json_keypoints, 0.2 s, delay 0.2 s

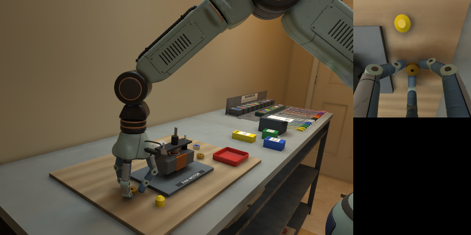R 471 300 27, 0 -1 -100, 50 87 -1, 30, tips 0 -23 146, 20 11 146, -20 11 147. Base. Camera 44 697 353, 59 -77 -24, -78 -62 7
{"arm": {"points": [471.1, 300.6, 147.3, 458.2, 278.2, 27.5, 483.1, 321.6, 27.1], "thumb": [0.0, -22.5, 146.2], "index": [20.4, 11.5, 146.3], "middle": [-20.1, 11.3, 146.7]}, "base": [0.0, 0.0, 0.000]}

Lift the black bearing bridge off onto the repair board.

{"arm": {"points": [471.0, 300.5, 160.3, 457.3, 276.7, 40.5, 483.8, 322.9, 40.1], "thumb": [0.0, -24.5, 146.1], "index": [21.4, 11.7, 146.4], "middle": [-21.1, 11.7, 146.7]}}
